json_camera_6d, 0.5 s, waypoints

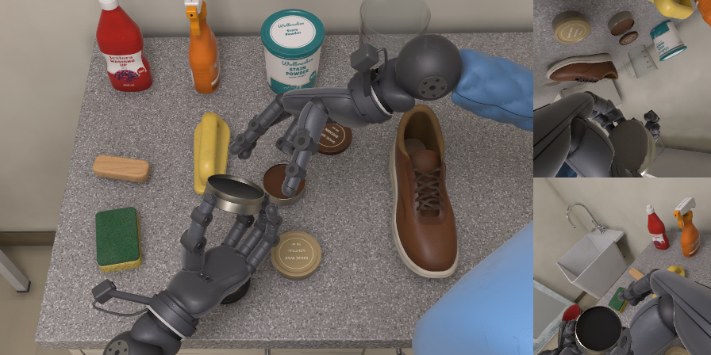R -1 -16 793, -58 81 6, -55 -45 70, 90, tips 17 -8 123, 28 97 126, 6 101 124, -13 41 67. L -41 31 791, 30 -90 -32, -67 4 -74, 64, tips 17 -7 123, 27 -89 125, 6 -87 125, -16 -82 121. Camera 932, -2 -54 -84
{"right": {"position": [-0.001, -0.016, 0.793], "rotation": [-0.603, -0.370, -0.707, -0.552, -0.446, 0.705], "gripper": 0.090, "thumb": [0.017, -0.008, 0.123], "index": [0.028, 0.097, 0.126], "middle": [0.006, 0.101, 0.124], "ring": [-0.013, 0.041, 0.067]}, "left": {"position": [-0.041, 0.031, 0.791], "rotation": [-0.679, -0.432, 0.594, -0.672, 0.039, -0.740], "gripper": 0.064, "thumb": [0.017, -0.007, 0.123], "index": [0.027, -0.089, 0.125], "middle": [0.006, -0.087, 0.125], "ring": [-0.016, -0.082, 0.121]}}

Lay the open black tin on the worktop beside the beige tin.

{"right": {"position": [-0.033, 0.017, 0.790], "rotation": [-0.577, -0.431, -0.694, -0.554, -0.417, 0.720], "gripper": 0.090, "thumb": [0.017, -0.008, 0.123], "index": [0.029, 0.101, 0.125], "middle": [0.006, 0.102, 0.124], "ring": [-0.013, 0.040, 0.066]}, "left": {"position": [-0.040, 0.031, 0.791], "rotation": [-0.679, -0.432, 0.594, -0.671, 0.038, -0.740], "gripper": 0.049, "thumb": [0.018, -0.020, 0.123], "index": [0.026, -0.082, 0.125], "middle": [0.006, -0.082, 0.124], "ring": [-0.016, -0.082, 0.121]}}
